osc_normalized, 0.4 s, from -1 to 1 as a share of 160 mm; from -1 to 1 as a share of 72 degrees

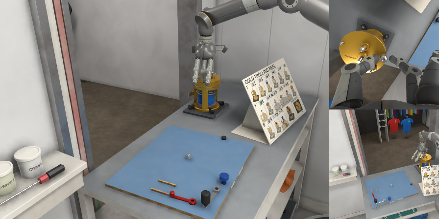R 786 -31 1007, 0 0 -100, -31 95 0, 26, tips 0 -26 175, 30 124 157, 0 24 178, -30 122 160. Base. Camera 98 1320 1522, 52 -75 -41, -83 -56 -4

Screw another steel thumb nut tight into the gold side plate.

[-0.004, -0.003, 0.001, -0.003, -0.001, 0.368, 0.66, 0.000, 0.000, 0.000, 0.000, 0.000, 0.000, 0.000, 0.000, 0.000, 0.000, 0.015, -0.009, 0.000, 0.000, 0.000]
